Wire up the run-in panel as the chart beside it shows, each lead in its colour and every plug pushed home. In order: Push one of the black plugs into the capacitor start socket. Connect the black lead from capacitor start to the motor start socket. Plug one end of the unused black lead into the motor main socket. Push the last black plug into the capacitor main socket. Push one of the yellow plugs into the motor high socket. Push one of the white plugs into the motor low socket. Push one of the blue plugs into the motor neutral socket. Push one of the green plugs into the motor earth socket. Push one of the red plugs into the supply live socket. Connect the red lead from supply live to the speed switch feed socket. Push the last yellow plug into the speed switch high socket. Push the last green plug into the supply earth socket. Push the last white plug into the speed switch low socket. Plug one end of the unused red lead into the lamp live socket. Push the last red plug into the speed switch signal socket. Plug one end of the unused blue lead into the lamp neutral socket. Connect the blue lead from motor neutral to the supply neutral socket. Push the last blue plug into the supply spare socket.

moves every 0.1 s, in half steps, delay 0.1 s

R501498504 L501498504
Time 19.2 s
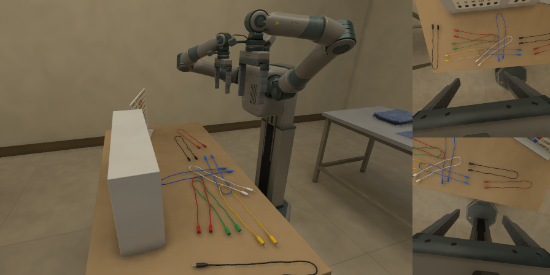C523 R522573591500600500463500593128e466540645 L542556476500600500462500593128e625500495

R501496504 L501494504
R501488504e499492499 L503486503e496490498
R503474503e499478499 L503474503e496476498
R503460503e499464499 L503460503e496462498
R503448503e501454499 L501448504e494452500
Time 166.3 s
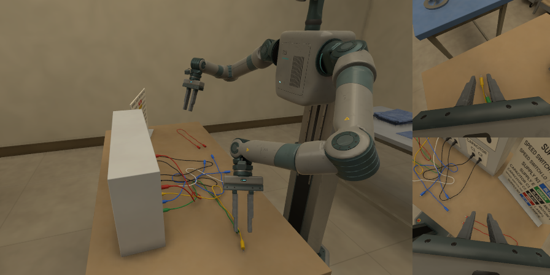C523 R473602588477594474425500566034e542559669 L531646397498581442400500503030e588564378

L507566496500496500500
L506558497e497524517
L504546499e495516513
L503526500
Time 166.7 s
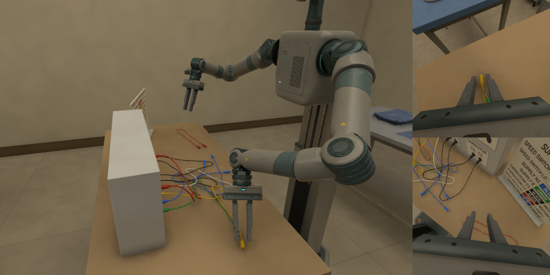C523 R472602588477594474425500566034e542559669 L532656396500581442400500501030e588569381

L503514500
hold
L503500500501500501470
hold
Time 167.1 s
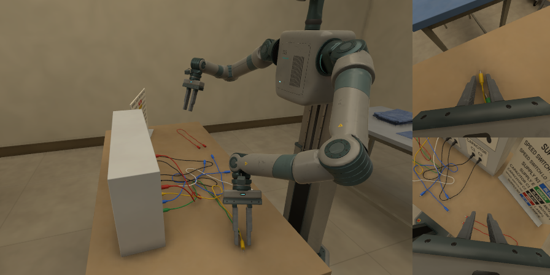C523 R473602589477594474425500566034e542559669 L532659397500581441400500501030e588570382

hold
hold
hold
hold
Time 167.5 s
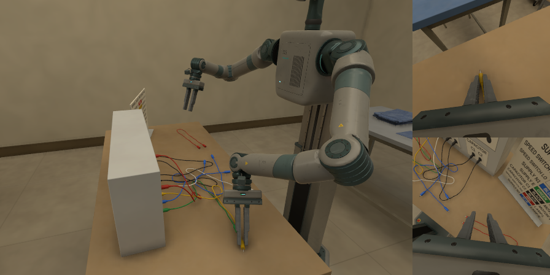C523 R472602588477594474425500566034e542559669 L532659397499581442400500501011e588570381

hold
L503476497
L501450499
L497412503500502500500
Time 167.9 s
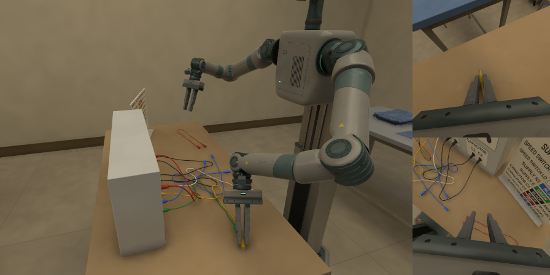C523 R472602588477594474425500566034e542559669 L532657397499581442400500501011e588570381

L493390513499506499500e488456481
L476390539499516499500e468458492
L460404565499528499500e449470507
L444426592499538499500e433486525
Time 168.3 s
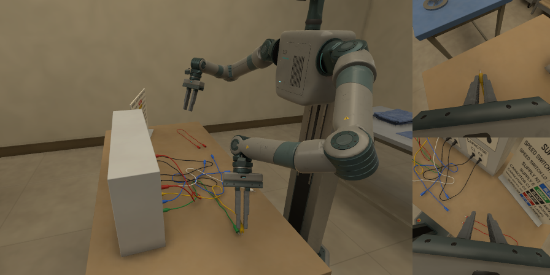C523 R473602588477594474425500566034e542559669 L530641400496582442400500506011e587564378

L435442603499544499500e426492535
L429452611500546500500e421494542
L431456613500548500500e420492546
L431456616500548500500e421492548
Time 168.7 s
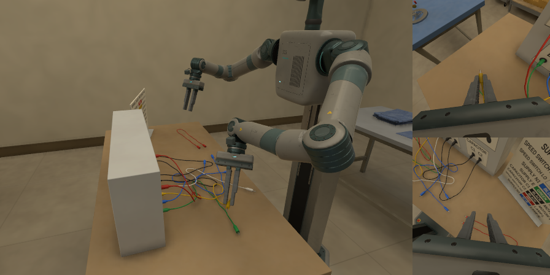C523 R472602589477594474425500566034e542559669 L519632417483581444405500530011e576561383

L431456616501548501500e422486549
L431456616501548501500e424482550
L431456616501550501500e425478552
L432456617500550500500e427476553
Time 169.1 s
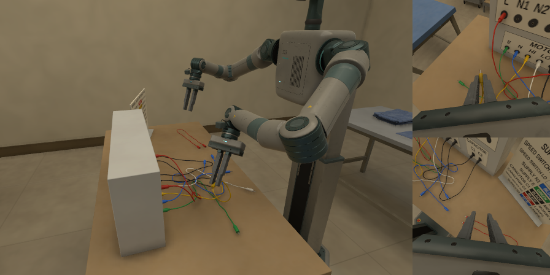C523 R472602589477594474425500566034e542559669 L507625436468581451416500555011e563560391

L432456617500550500500e429474553
L432456617501548501500e432470556
L433456619501548501500e436468555
L432456617501548501500e439464555
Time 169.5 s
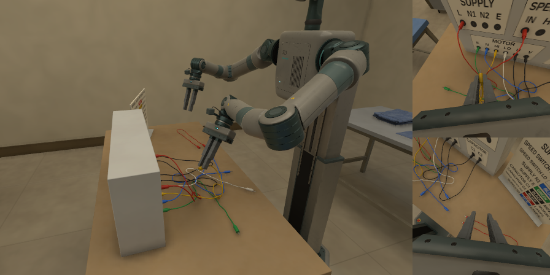C523 R472602589477594474425500566034e542559669 L495618455456581461434501575011e552556399

L429458614500548500500e443466554
L418460605500546500500e448462550
L406466590501542501500e455462546
L395478555503532500500
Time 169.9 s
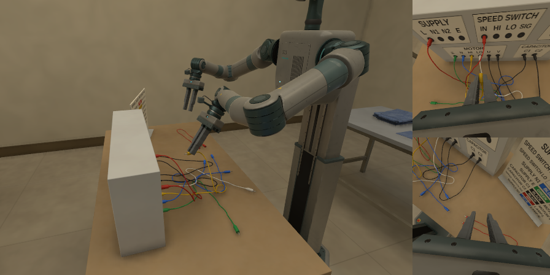C523 R472602589477594474425500566034e542559669 L483612473448581474456501590011e542550409

L389492520503522500500
L388502490
L393506472e487488515
L407504469
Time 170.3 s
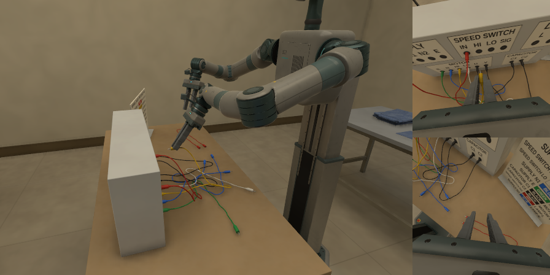C523 R472602589477594474425500566034e542559669 L464611477446582481467501595011e537546414

L427500473
L457498481
L480498488
hold
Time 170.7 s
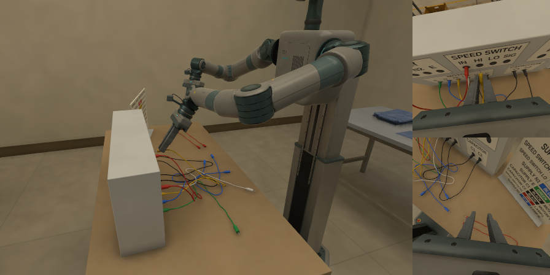C523 R472602589477594474425500566034e542559669 L453611474446582481468500595011e536544415

hold
hold
hold
hold
hold
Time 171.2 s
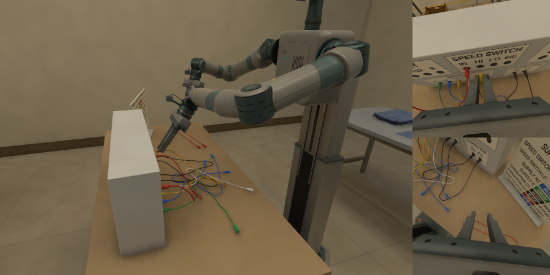C523 R472602589477594474425500566034e542559669 L452611473445582481468500595011e536544415

L504498499
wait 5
L499498499
L494498497
L490498496
L486498494
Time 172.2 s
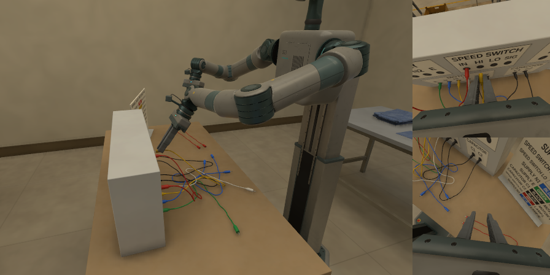C523 R472602589477594474425500566034e542559669 L452611473445582481468500595011e536544416

L486498494
L486498494
hold
L496498496499500501500
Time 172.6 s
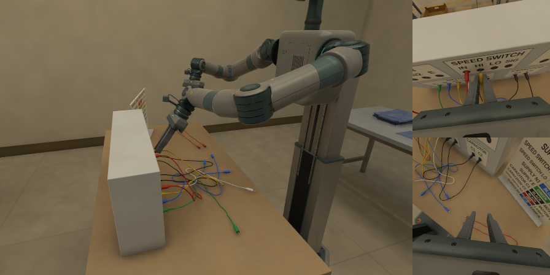C523 R472602589477594474425500566034e542559669 L449611473445582482468500595011e535544416

hold
hold
hold
L493498493
L486498491
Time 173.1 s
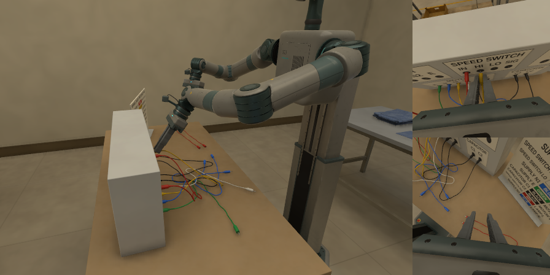C523 R473602589477594474425500566034e542559669 L449611472445582481468500595011e535544417

L479498490
L479498490
L482498490
hold
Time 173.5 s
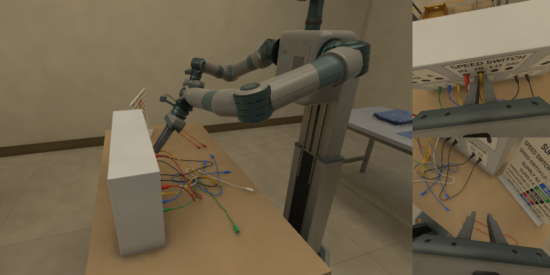C523 R473602589477594474425500566034e542559669 L447611472446582481468500595011e534544417

L496498496
L503498497e500494497
Le500496497
L506498497
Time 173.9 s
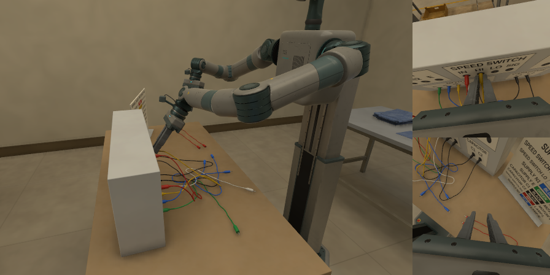C523 R472602589477594474425500566034e542559669 L446611472446582481468500595011e534544418

hold
hold
hold
L503498497500500500515
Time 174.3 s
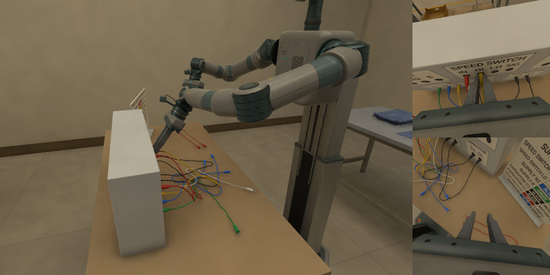C523 R472602589477594474425500566034e542559669 L446611472445581481468500595011e534543417

hold
hold
L503496500
L513488505
L532472511
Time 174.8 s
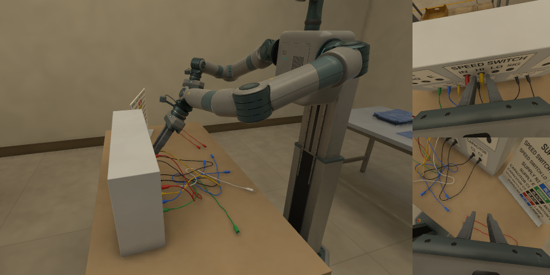C523 R472602588477594474425500566034e542559669 L446611471445581481468500595026e534543417

L562460519
L593456528e509484478
L618464528500496500500e510492479
L633474517500488500500e512500480
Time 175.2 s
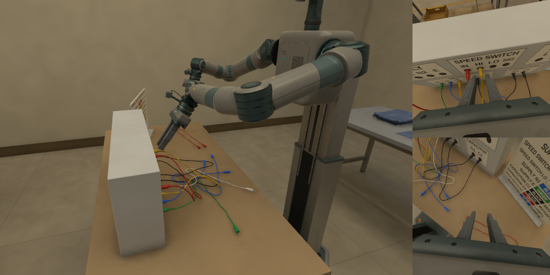C523 R472602589477594474425500566034e542559669 L454607474445581481468500595026e535542415

L629494496500478500500
L613512467501466499500
L593530444500456497508
L580538430500452497500
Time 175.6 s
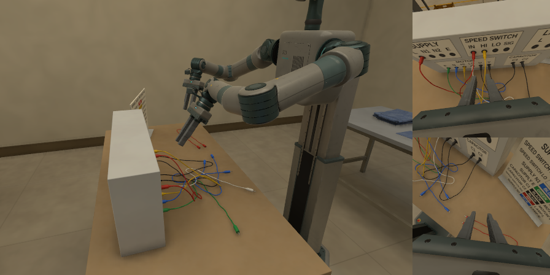C523 R473602589477594474425500566034e542559669 L474604475446581476459499591026e538543411

L571542424499450499500e524542485
L568544424499450499500e523532484
L568544424500450500500e517512483
L568544424500450500500e512492480
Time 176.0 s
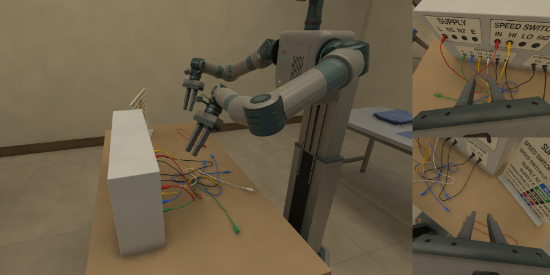C523 R472602588477594474425500566034e542559669 L486611464455582463436500577034e542550408

L566542424500450500500e506476480
L566542424499450499500e503470480
L567542425499450499500e503472483
L567542425500450500500e512484478
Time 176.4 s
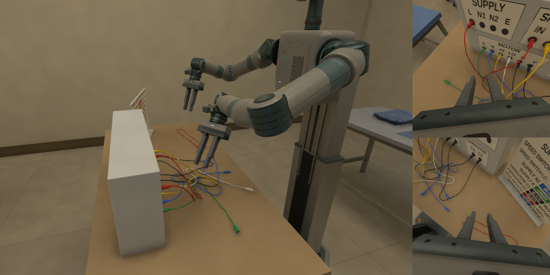C523 R472602589477594474425500566034e542559669 L497619450469581451415500553034e544547404

L570542425500450500500
L568542427501450499500
L570542428501450499500
L570544428501450499500
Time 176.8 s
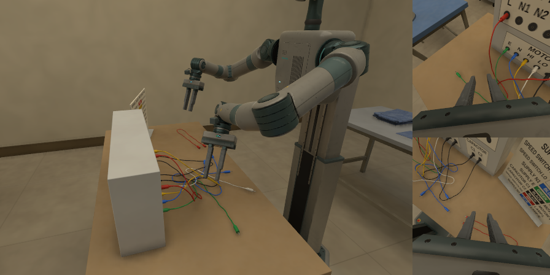C523 R472602589477594474425500566034e542559669 L507625440482582445405499531034e548548400

L570544428500450500500e546532467
L570544431500450500500e546526467
L567544431500450500500
L567548428500452500500
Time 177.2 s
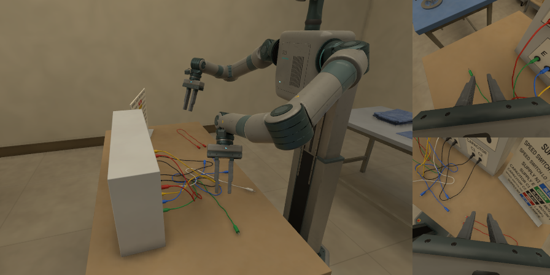C523 R472602588477594474425500566034e542559669 L518633428498582443400500503034e556553394

L560552432500460500500
L544554442500474500500
L527546458500486500500
L513528476
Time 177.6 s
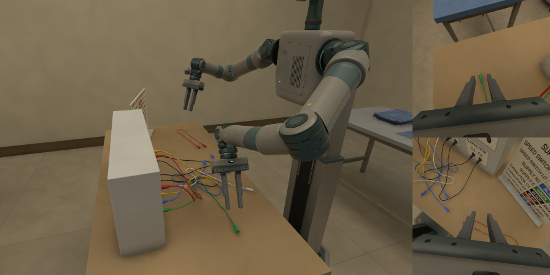C523 R473602588477594474425500566034e542559669 L527641417512582444402500480034e564558389

hold
hold
hold
hold
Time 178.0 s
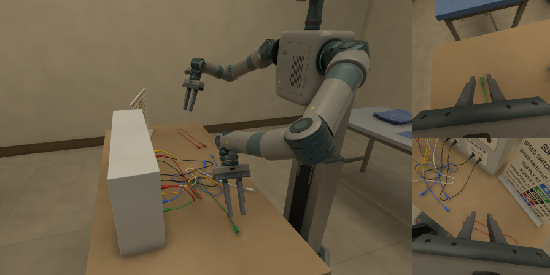C523 R472602589477594474425500566034e542559669 L528645415513582444403500477034e566559388

L503520497500496500496
L504540496500492500500e495518513
L504560496500490500500e495528518
L504566496500490500500e498532521
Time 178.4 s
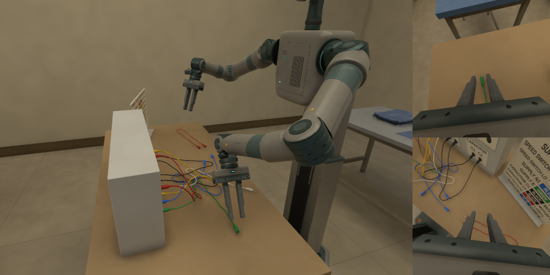C523 R473602589477594474425500566034e542559669 L529649414515582444403500475030e566561389

L503560497e500530520
L504546499e498522516
L504528499e500514508
hold
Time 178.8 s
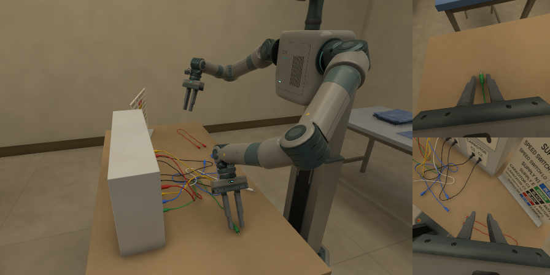C523 R472602589477594474425500566034e542559669 L529658414517582445404501471030e566565392

hold
L501500499501500501470
hold
hold
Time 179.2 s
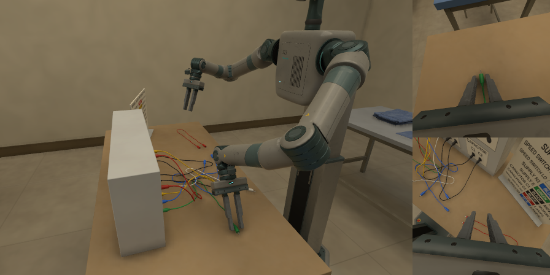C523 R473602589477594474425500566034e542559669 L529659414517582445404500471013e566566392

hold
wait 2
L503474500
L503444500
L497406503500504500500
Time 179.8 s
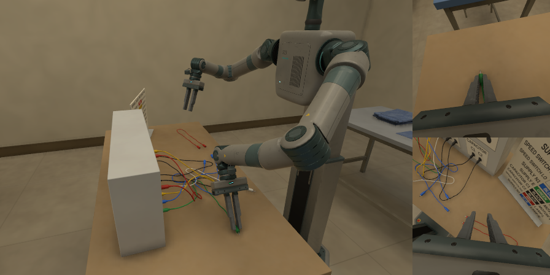C523 R472602589477594474425500566034e542559669 L529657414516582445404500471011e567565391

L494384506500510500500e489442477
L481392515499524499500e478440485
L471412525499536499500
L462438533499544499500
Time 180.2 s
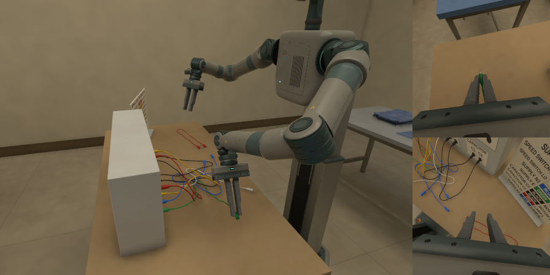C523 R473602588477594474425500566034e542559669 L527642415513582445403500477011e566558388

L455452537500548500500
L455458537500550500500
L455460540500552500500
L457462541500552500500e471464511
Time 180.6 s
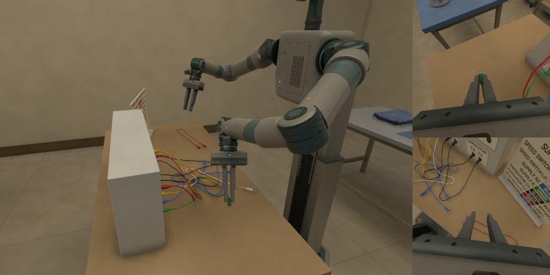C523 R472602589477594474425500566034e542559669 L520632422497582443400500506011e560551389

L457462541500550500500e473462509
L457462541500550500500e476460506
L457462541500550500500e482462501
L457462541501552501500e483460502
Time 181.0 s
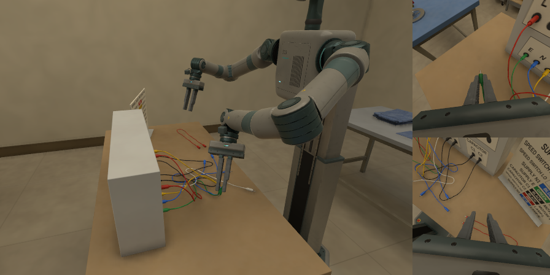C523 R472602589477594474425500566034e542559669 L513627428483582445405500531011e557546390

L458462543501552501500
L458462543500552500500
L459462544500552500500
L459462544500552500500
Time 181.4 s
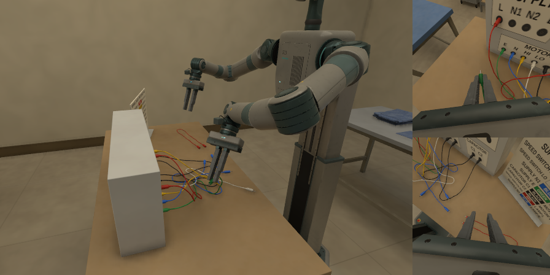C523 R472602589477594474425500566034e542559669 L505621435467582453418500557011e554540390

L459462544501550501500e496456493
L459462544501550501500
L456462544501550501500
L448462544501552501500
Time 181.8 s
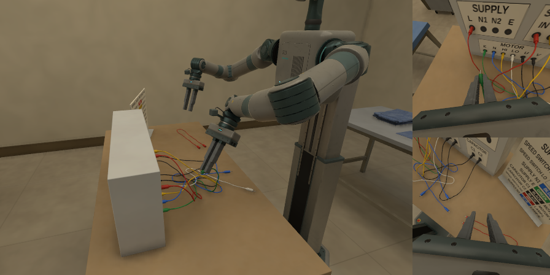C523 R472602589477594474425500566034e542559669 L498615442455582464438500578011e553533390

L434466535500550500500
L412476518500542500500e496460498
L393490497500530500500e488472508
L383500479e484480512
